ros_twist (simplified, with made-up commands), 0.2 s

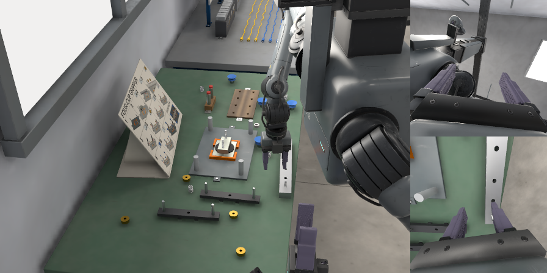R 91 -439 82, 0 0 -100, -100 4 0, 52. L 175 293 516, -10 -31 95, 20 93 32, 94. Base. Camera 378 992 1191, -3 -83 -56, -100 7 -4

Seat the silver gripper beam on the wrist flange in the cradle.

right_twist: {linear: {x: -0.147, y: -0.197, z: -0.016}, angular: {x: 0.01, y: -0.01, z: -0.45}}
right_gripper: {position: 0.052}
left_twist: {linear: {x: 0.000, y: 0.000, z: 0.000}, angular: {x: 0.00, y: 0.00, z: 0.00}}
left_gripper: {position: 0.094}
cmd_vel: {linear: {x: 0.000, y: 0.000}, angular: {z: 0.00}}
